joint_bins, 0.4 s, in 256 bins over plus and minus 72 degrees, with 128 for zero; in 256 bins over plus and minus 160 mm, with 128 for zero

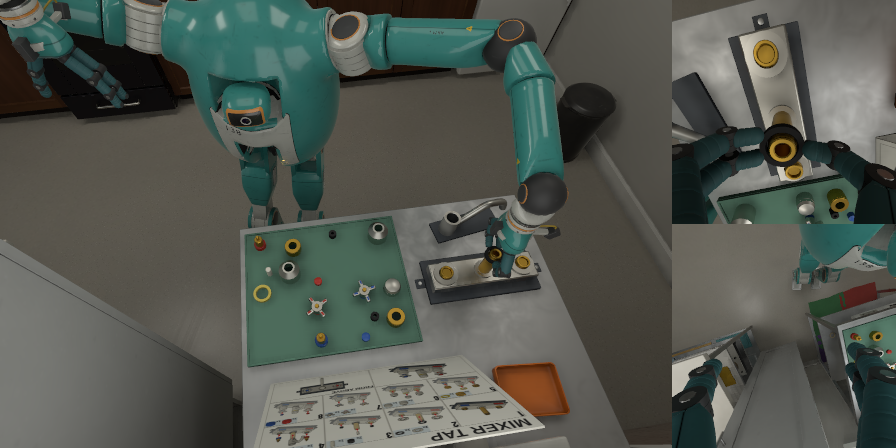R joints 120 86 -66 117 132 -110 -24, 289 -247 389, 0 0 -100, 0 100 0, 126, tips 0 -75 146, 12 74 147, -12 74 147. L joints 84 100 -93 81 -71 73 -5, 395 595 114, 2 0 -100, 100 0 2, 35, tips 0 26 129, 12 -26 130, -12 -26 130. Torso joints 485. Base. Camera 795 306 877, -50 -7 -86, -13 99 -1

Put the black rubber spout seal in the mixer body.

128 128 128 128 128 128 128 255 128 128 128 128 128 128 128 128 128 130 128 124 128 129 126 128 40 128 128 128 128 128 128 128 128 128 128 128 128 128
